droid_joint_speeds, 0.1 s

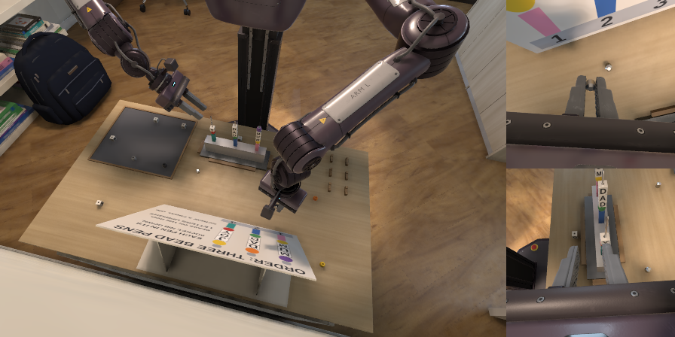R joints 84 75 -122 128 -26 12 -138, 313 -104 225, -1 75 -66, 100 2 1, 28. L joints 85 31 -111 78 -65 0 -65, 530 187 149, 1 0 -100, -39 -92 -1, 11. Torso joints 735. Base. Camera 799 142 786, -50 -7 -86, -22 97 5

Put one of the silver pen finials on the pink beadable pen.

[0.06, 0.21, 0.02, 0.18, -0.08, -0.02, -0.01, 0.75, 0.30, 0.24, 0.24, 0.65, -0.41, -0.04, 1.56, 1.00, -0.031, 0.000, 0.000, 0.00]
